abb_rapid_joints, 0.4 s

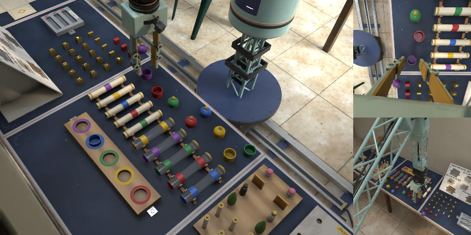R joints -1 48 121 0 11 -81, 677 16 62, 0 0 -100, 99 -14 0, 55. Torso joints 224. Base. Camera 1202 711 896, -43 -43 -79, -75 66 5
MoveAbsJ [-1.4,48.0,121.0,0.4,11.0,-81.2], vmax, fine, tool0;
g_MoveTo 54.7;
Set_torso [223.8];
Set_base [0.0,0.0,0.0];

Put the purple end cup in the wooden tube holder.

MoveAbsJ [-1.4,49.9,120.8,0.4,9.3,-81.1], vmax, fine, tool0;
g_MoveTo 55.2;
Set_base [0.1,0.0,0.0];
